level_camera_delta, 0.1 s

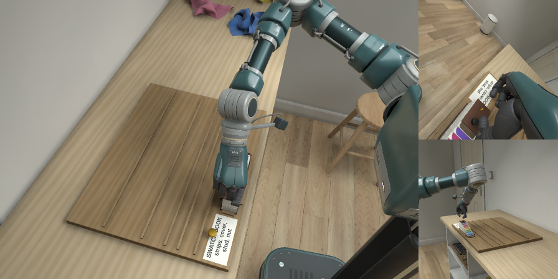R 113 718 454, 0 100 1, -5 1 -100, 23, tips 17 19 110, 17 72 108, 6 43 74, -10 40 66, -22 39 59. Base. Camera 815, 6 75 65, 100 -7 0

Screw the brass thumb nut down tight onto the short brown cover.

R484492474500478500497t500503497i500500500m500500500r500500500l500500500 B500500500
